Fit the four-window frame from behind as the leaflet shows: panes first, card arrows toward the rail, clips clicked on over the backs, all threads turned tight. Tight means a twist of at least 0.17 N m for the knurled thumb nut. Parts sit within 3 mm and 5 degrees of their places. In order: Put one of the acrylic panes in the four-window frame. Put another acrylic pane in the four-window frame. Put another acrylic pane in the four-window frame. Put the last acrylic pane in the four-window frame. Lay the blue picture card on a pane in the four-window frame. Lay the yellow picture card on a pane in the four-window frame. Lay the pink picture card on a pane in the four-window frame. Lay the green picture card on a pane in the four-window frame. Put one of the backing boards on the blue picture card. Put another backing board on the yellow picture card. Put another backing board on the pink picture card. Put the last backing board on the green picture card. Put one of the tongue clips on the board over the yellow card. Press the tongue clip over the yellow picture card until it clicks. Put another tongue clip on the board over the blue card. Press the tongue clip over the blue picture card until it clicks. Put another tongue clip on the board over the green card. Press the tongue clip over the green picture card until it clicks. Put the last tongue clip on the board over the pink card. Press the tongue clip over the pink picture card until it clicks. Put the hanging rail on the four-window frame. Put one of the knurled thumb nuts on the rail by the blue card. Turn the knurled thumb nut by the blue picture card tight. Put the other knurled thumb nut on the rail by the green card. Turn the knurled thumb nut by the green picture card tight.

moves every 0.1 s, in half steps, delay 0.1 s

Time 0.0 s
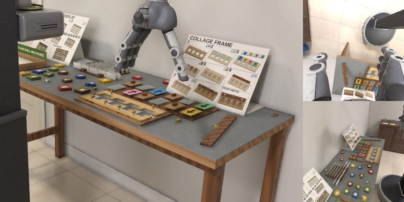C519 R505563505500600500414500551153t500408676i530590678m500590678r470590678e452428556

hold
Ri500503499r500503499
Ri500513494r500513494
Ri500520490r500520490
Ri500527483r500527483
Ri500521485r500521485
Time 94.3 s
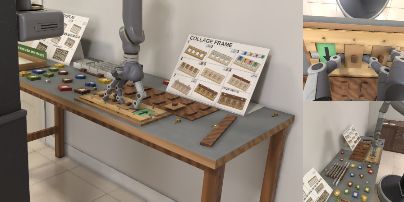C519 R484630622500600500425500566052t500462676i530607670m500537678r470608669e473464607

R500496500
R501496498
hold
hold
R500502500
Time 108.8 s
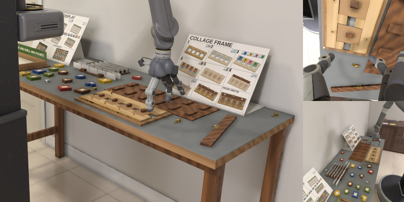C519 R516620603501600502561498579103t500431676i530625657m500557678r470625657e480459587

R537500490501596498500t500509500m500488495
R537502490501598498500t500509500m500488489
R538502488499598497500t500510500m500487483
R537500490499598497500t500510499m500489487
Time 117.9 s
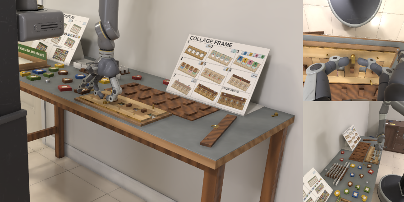C519 R460628626500600501423499564021t500476658i530624657m500521660r470625657e455460625

hold
hold
R500508500504504506500
R502514496508506511500
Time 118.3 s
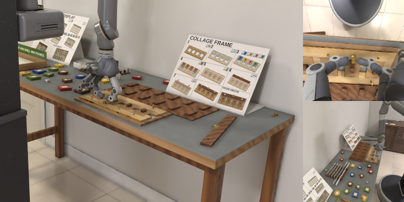C519 R460628625500600500423500564021t500476658i530624657m500521660r470625657e454460626

R505516496
R503516499504502502500
R496512503
hold
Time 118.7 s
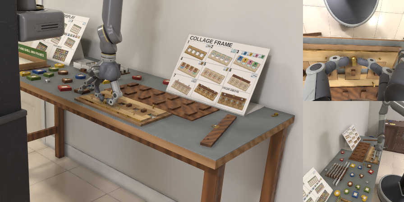C519 R460631625496600504425494566021t500476658i530624657m500521660r470625657e462463621

hold
hold
Rt500504501m500495500
Rt500505501
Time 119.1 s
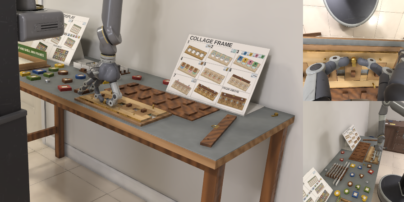C519 R460632625496600504425494566021t500476658i530624657m500521660r470625657e462464621

Rt500505500m500495500
Rt500504500m500494500
Rt500499499m500499499
Rt500500498i500498502m500496497r500499501
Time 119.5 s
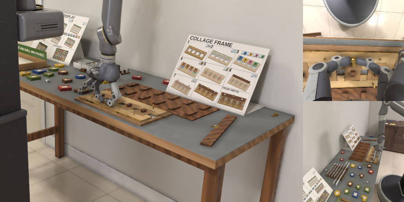C519 R460632625496600504425494566013t500481659i530624657m500517661r470625657e462464621

Rt500501498i500495505r500495504
Rt500502499i500493506m500496498r500493506
R501498498i500492506r500493506
Ri500493506r500492506
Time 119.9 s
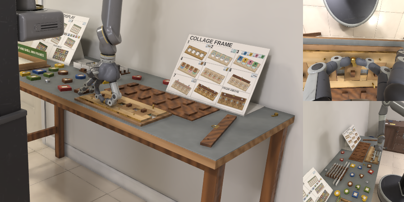C519 R460632625496600504425494566012t500480657i530621661m500516660r470620661e462464621

R500498500i500492506r500495504
Ri500493505
Ri500497502r500498502
R500500500500502500500i500498501r500499500
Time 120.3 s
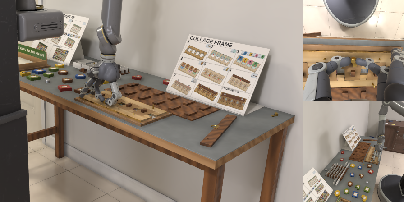C519 R460631625496600504425494566012t500481657i530610669m500516660r470614666e462464621

R501500498500514500500i500498501
R501500498500528500500r500502498
R501502498500534500500i500497501
R501502498500532500500i500497501
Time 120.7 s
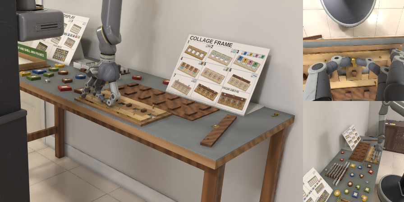C519 R460631625496600505433494574012t500481657i530608670m500516660r470608670e462464621

R500502500500518500500
R502502501500506500500
hold
Rm500496499
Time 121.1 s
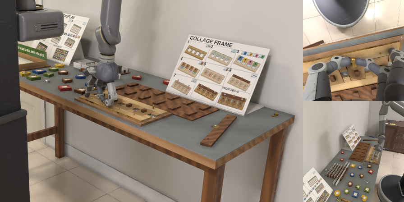C519 R460632625497600506445494583012t500481657i530605670m500516660r470610669e462464621

R501502498
hold
Rm500497499r500505497
Rt500501500m500499500r500501499
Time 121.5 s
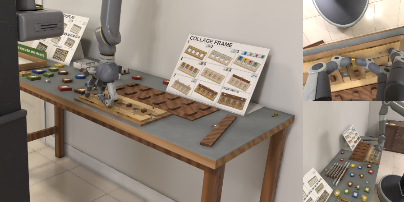C519 R460632625497600506445493583012t500481657i530605670m500516660r470610669e462464621

Rt500499500m500501500r500500501
Rt500497500m500502500
Rt500496500m500503499
Rt500496500r500502499
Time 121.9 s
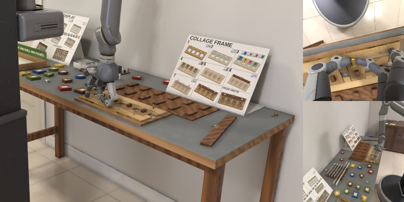C519 R460632625497600506445494583015t500480658i530606670m500517661r470611668e462464621

Rt500498500m500502500r500503498
Rr500498501
R500498500
R500486500r500498501
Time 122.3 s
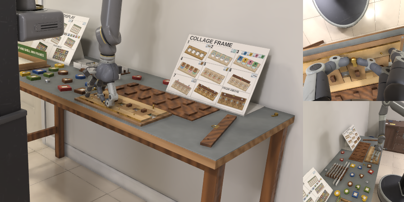C519 R460632625497600506445494583020t500477657i530606670m500520660r470611668e462464621

R500476500498500499500r500505496
R499478502493500496500i500503498m500501500r500503498
R498488504489500495500i500511493r500506496
Ri500512492r500508494
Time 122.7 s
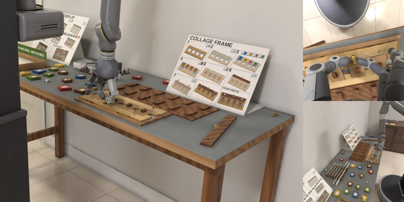C519 R460628625498600503445496583021t500476657i530606670m500520660r470613666e459460621

R499502502496500498500i500511493r500508493
Ri500508494r500506495
Ri500506495r500504496
Rr500505496
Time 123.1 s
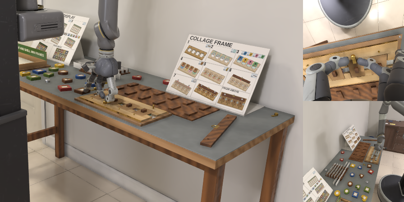C519 R460628625500600500445500583021t500476657i530620661m500521660r470620661e455460624

hold
Rt500504500i500502499m500496500
Rt500505500m500495500
Rm500495500
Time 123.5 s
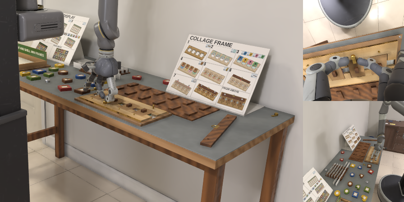C519 R460628625500600500445500583020t500477657i530625657m500520660r470624658e455460624

Rt500504500m500495500
Rm500495500
Rt500503500m500495500
Rt500504500m500495500
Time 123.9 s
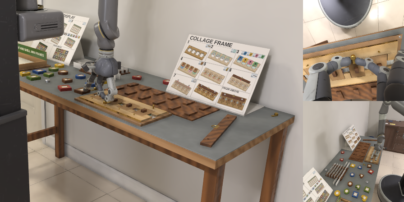C519 R460628625500600500445500583009t500482658i530623659m500513660r470625657e455460624

Rt500504500m500495500
Rt500504500m500496500
Rt500504500
Rt500505500
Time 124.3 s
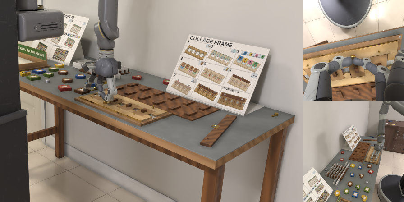C519 R460628625500600500445500583000t500486658i530623659m500508660r470625657e455460624

R500508500t500502499
R500516500i500500499m500496498r500497502
R500520500t500501498i500497502r500495505
R502524501t500502499i500497502m500495498r500493506
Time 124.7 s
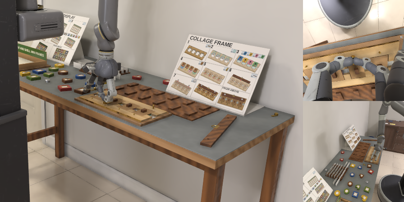C519 R460629625500600500445500583000t500487657i530621660m500508660r470623659e456462626

R502530501t500504499i500498502m500492497r500492506
R502534501t500505499i500497502m500491497r500492506
R502532501500500500500i500496503r500492506
R502528501i500496503m500490499r500492505
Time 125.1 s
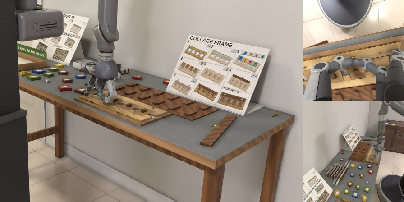C519 R460630625500600500445500584000t500487654i530612667m500509656r470614666e455463627

R502510501i500498501r500492505
R502488501i500498501r500492505
R510472507i500498501r500492505
R519462512i500495503r500492505
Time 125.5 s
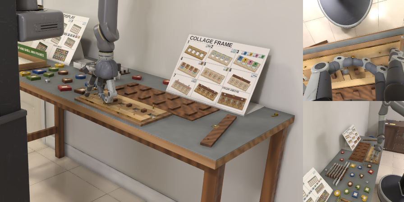C519 R460629626500600500445500583000t500488657i530608670m500506659r470607670e455460624

R524472515i500495503r500494503
R520488513i500495503
R512498508i500496502r500497501
Rr500497501
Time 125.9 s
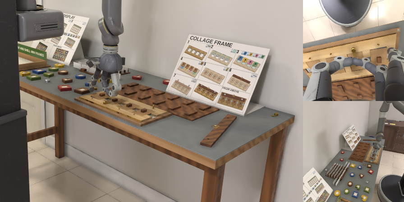C519 R464624628500600500445500584000t500488657i530604672m500506659r470600674e457456620

R498500499i500497501r500496502
R500500500t500503499i500495502m500495498r500494502
R496490512500498500500t500500499i500501500m500499498r500501500
R489478526500496500500t500494500i500514492m500508500r500516492
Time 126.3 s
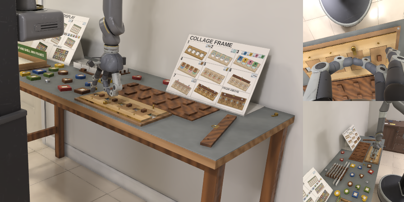C519 R465624629500600500445500583000t500488657i530598675m500506660r470594677e457456620

R476480555502490501500t500488500i500517490m500515500r500528483
R463492589504486502500t500488501i500514490m500515501r500522485
R455498614503482504500i500510492r500513489
R450500620501480503500t500496500i500509492r500506494
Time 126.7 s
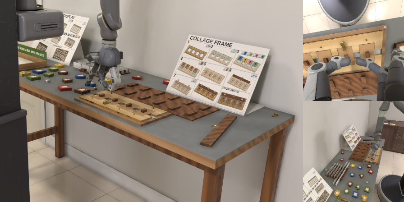C519 R459620644499600501438498578020t500477658i530615665m500520660r470620661e452455623

R450500620504480502500i500508493r500504496
R450500620505480503500t500500501
R453504615503482504500t500500501r500505496
R456508612503482504500r500505496
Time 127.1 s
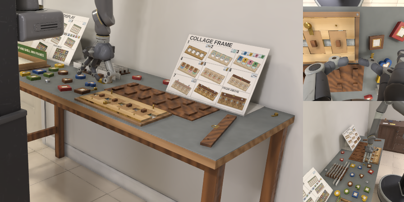C519 R449620668497600503428496569025t500475658i530624658m500523660r470620661e447459630

R467522582504488502500
R484536541502494501500
R494532512m500499500
R500518500
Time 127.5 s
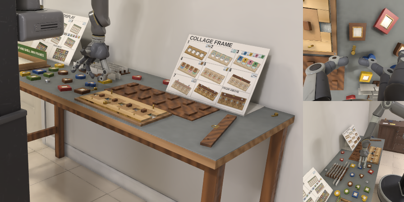C519 R442626686495600502422495562025t500475658i530624657m500523660r470624658e445470638

hold
hold
hold
R500508500
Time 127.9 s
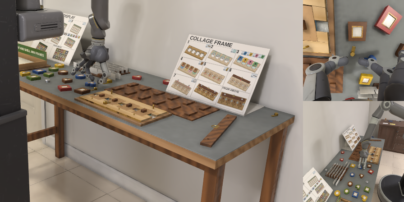C519 R442627686495600503422494562024t500475658i530624657m500522660r470624658e445471638

R499518497
R497530496
R498534499
R498530499
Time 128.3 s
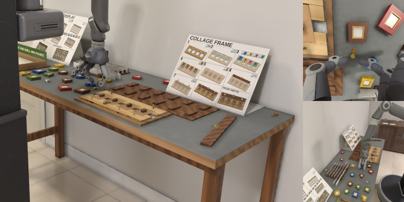C519 R441632686495600503422494562024t500475658i530624657m500522660r470624658e445475640

R500522500
R500512500
R500506500
hold
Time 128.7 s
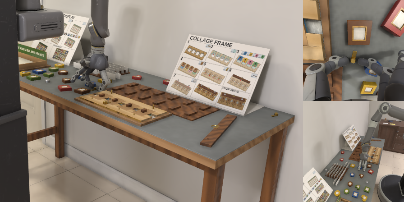C519 R441636686495600503422494562024t500475658i530624657m500522660r470624658e445478641

hold
Rt500504500m500496500r500501499
Rt500505500m500495500
Rm500495500
Rt500504500m500495500
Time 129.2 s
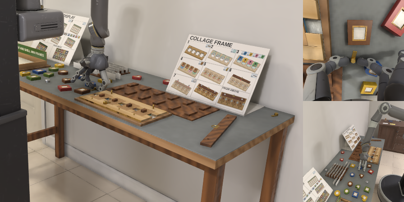C519 R441636686495600503422494562019t500477658i530624657m500519660r470623659e445478642

Rt500503500m500495500
Rt500499500m500499500
Rt500500499i500498502m500497498r500501499
Ri500494505r500497502
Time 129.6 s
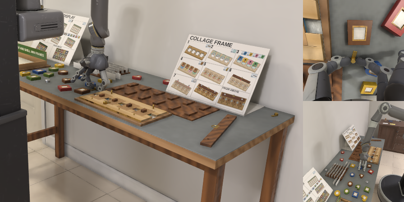C519 R441636686495600503422494562013t500480658i530624657m500516661r470623659e445478642

R500498500t500502499i500493506m500496498r500495504
R501478498i500492506r500495504
R501454498502502501500i500492506r500498501
R501428489502520501500t500503499i500492506
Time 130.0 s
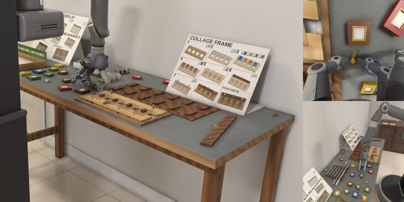C519 R441635686495600503422494562012t500479658i530618663m500515660r470614666e445476641

R501420476500542500500i500492505r500502499
R502446461498572499500i500493504
R503482450498594499500
R506500445499604502500
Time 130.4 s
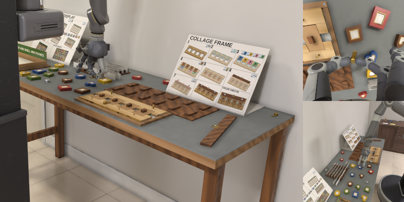C519 R442620679497600506454494589012t500480658i530607670m500515660r470613667e438460636

R507502443500606500500i500499501r500499500
R507500443498604499500
R504500444498604499500r500497502
R504500444500604500500r500495503
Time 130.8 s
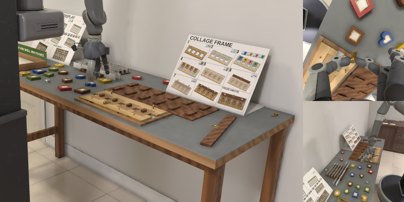C519 R443620668501600506523494597012t500480658i530606671m500515660r470612667e432457636

R506500445500604500500
R506500445500606500500
R503500445498606499500r500497502
R506500445498604499500
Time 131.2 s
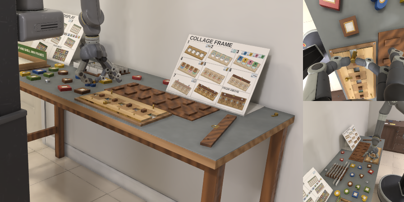C519 R444620654506600503591494540012t500480658i530605671m500515660r470607670e427454637

R506502445500602500500
R505510446500600500500
R504522453500590500500
R502536470500556500500
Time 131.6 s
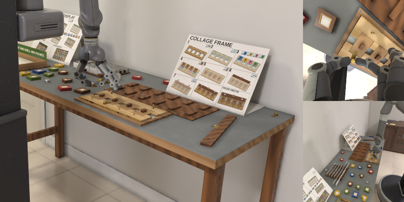C519 R445622642506600498593494464012t500480658i530605671m500515660r470605671e431455636

R502544487500522500500
R501532498
R500512500500500500500
hold
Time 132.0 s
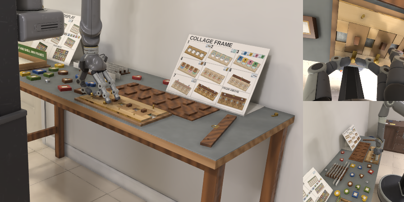C519 R445629639505600497585494448012t500480658i530605671m500515660r470605671e438461637

R500500500
hold
hold
R500502500501494503500
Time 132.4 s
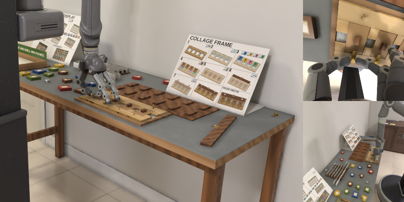C519 R446629639505600497585494448012t500480658i530605671m500515660r470605671e438462637

R500504500503490504500
R500506500503494504500
R500508500
R500508500
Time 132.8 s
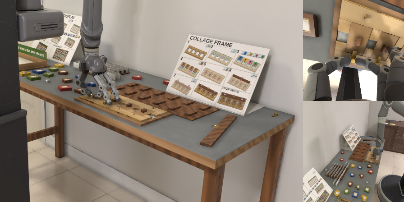C519 R445630639503600498587496451012t500480658i530605671m500515660r470605671e442462635

R500508500
hold
R498506499
hold
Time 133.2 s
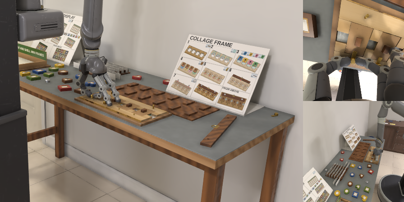C519 R445631639504600498587496451012t500480657i530607670m500515660r470606671e442464636

hold
hold
Rt500501500i500499501m500498500r500499500
Rt500501500i500500501m500499500r500501500
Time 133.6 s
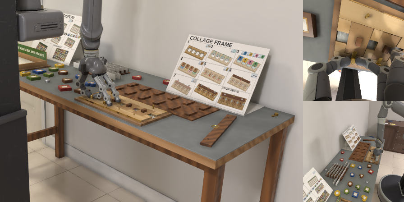C519 R445631639504600498587495452012t500480657i530607670m500515660r470607670e442464636

Rt500498500i500499500m500501500r500500501
Rt500497500i500501499m500503500r500499501
Rt500496499i500502499m500504499
Rt500497500i500499501r500492504
